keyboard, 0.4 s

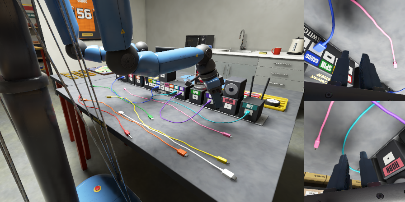R 283 276 624, 41 91 -3, 9 0 100, 22. L -51 275 987, 3 92 40, -100 0 8, 22. Base. Camera 377, 0 39 92, 100 1 0

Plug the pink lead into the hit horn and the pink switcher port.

R> d1 f15 s33 e15 L> a59 f17 w47 i1 q14 l1
